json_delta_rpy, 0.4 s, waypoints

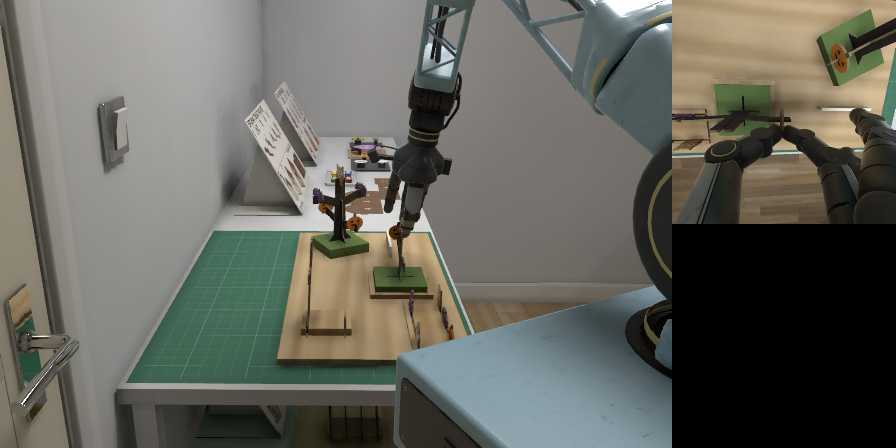R 858 -221 122, 14 9 -99, 87 -48 8, 0, tips 0 -14 175, 30 94 176, 0 6 177, -30 94 176. Camera -169 453 538, 85 -42 -32, -45 -90 0

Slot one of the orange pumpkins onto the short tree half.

{"arm": {"position": {"x": 0.9, "y": 0.3, "z": -6.6}, "rotation": {"roll": 0.0, "pitch": -0.1, "yaw": 0.0}, "thumb": {"thumb_x": 0.0, "thumb_y": 17.7, "thumb_z": -8.5}, "index": {"index_x": 0.0, "index_y": 0.1, "index_z": -0.1}, "middle": {"middle_x": 0.0, "middle_y": -30.8, "middle_z": -18.5}, "ring": {"ring_x": 0.0, "ring_y": 0.1, "ring_z": -0.1}}}
